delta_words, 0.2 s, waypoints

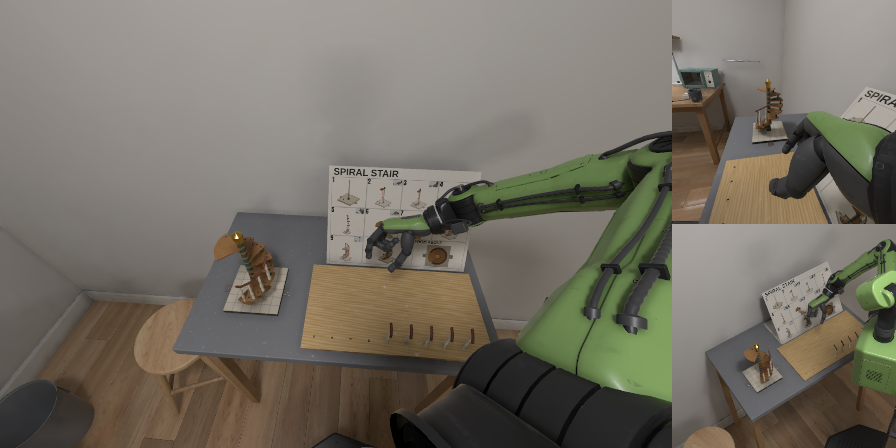R 105 512 379, -38 84 -39, -84 -14 53, 26, tips 15 18 124, 15 76 125, 7 43 74, -10 40 66. Base. Head -29 46. Camera 699, 0 72 70, 100 0 0

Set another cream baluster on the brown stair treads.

R right 0 tipaway 0 open 1t500500500m500500501r500500500 B500500501
